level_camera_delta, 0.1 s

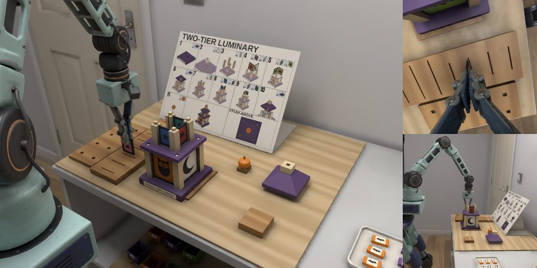R -223 558 897, 0 100 1, -58 1 -82, 1. Base. Camera 1447, -1 53 85, 100 3 0

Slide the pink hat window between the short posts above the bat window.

R501476498499515501499 B500500500
